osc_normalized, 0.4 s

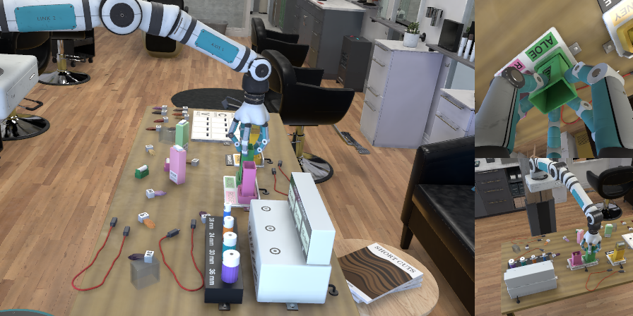R 781 135 128, -1 0 -100, 100 -8 -1, 35, tips 0 -27 146, 34 -11 146, 14 20 146, -14 21 146, -33 -11 146. Camera 517 -1210 703, 16 90 -41, 99 -13 8

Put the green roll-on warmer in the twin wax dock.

[-0.001, 0.001, -0.105, 0.000, 0.000, 0.000, 0.75, 0.000, 0.000, 0.000, 0.000, 0.000, 0.000, 0.000, 0.000, 0.000, -0.006, -0.001, -0.006, 0.000, 0.000, 0.000]
